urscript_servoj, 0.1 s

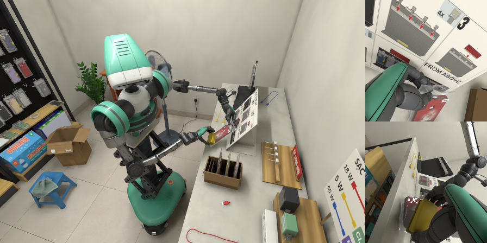R joints 23 8 -54 100 36 -35 -59, 415 205 929, 62 39 -68, -20 92 35, 71, tips 15 3 124, 21 89 125, 4 90 125, -12 90 122, -27 85 109. L joints 13 61 -5 102 78 -64 82, 514 318 1004, 19 -84 -51, -61 -51 60, 0, tips 15 -41 123, 23 -53 125, 5 -53 124, -10 -43 56, -22 -42 51. Torso joints 323. Base. Camera 720 -670 1828, -39 67 -63, 88 47 -5
servoj([0.4018, 0.1313, -0.9412, 1.7404, 0.6355, -0.6174, -1.0261]) # right
rq_move(65) # right
set_thumb([0.015, 0.003, 0.124]) # right
set_index([0.021, 0.089, 0.125]) # right
set_middle([0.004, 0.090, 0.125]) # right
set_ring([-0.012, 0.090, 0.122]) # right
set_little([-0.027, 0.085, 0.109]) # right
servoj([0.2229, 1.0672, -0.0851, 1.7737, 1.3619, -1.1225, 1.4302]) # left
rq_move(255) # left
set_thumb([0.015, -0.041, 0.123]) # left
set_index([0.023, -0.053, 0.125]) # left
set_middle([0.005, -0.053, 0.124]) # left
set_ring([-0.010, -0.043, 0.056]) # left
set_little([-0.022, -0.042, 0.051]) # left
set_torso([0.323])
set_base([0.000, 0.000, 0.0000])

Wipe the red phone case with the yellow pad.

servoj([0.4114, 0.0918, -0.9704, 1.6502, 0.6409, -0.5658, -1.0477]) # right
rq_move(106) # right
set_thumb([0.014, 0.018, 0.124]) # right
set_index([0.021, 0.081, 0.125]) # right
set_middle([0.004, 0.086, 0.125]) # right
set_ring([-0.012, 0.088, 0.122]) # right
servoj([0.2246, 1.0669, -0.0858, 1.7734, 1.3623, -1.1234, 1.4306]) # left
set_thumb([0.019, -0.062, 0.113]) # left
set_index([0.021, -0.043, 0.120]) # left
set_middle([0.005, -0.043, 0.119]) # left
set_ring([-0.010, -0.043, 0.055]) # left
set_little([-0.021, -0.042, 0.051]) # left
set_base([0.000, 0.000, -0.0001])
